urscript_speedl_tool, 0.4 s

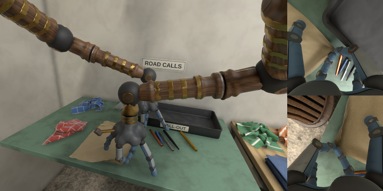R -37 451 444, -1 100 0, 49 0 87, 0, tips 0 -10 176, 115 0 177, 0 8 174, -116 0 177. L 32 449 694, 0 100 0, 25 0 97, 0, tips 0 11 175, 116 0 177, -1 -9 175, -127 0 173. Base. Camera 485, 2 36 93, 100 -6 0

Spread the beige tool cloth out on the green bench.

speedl(in_tool([-0.002, 0.000, 0.001, -0.01, 0.00, 0.00]), a=5) # right
rq_move(255) # right
set_thumb([0.000, 0.000, 0.000]) # right
set_index([0.000, 0.000, 0.000]) # right
set_middle([0.000, 0.000, 0.000]) # right
set_ring([0.000, 0.000, 0.000]) # right
speedl(in_tool([-0.001, -0.001, 0.000, 0.00, 0.00, 0.00]), a=5) # left
rq_move(255) # left
set_thumb([0.000, 0.000, 0.000]) # left
set_index([0.000, 0.000, 0.000]) # left
set_middle([0.000, 0.000, 0.000]) # left
set_ring([0.000, 0.000, 0.000]) # left
set_base([0.000, 0.000, 0.000])
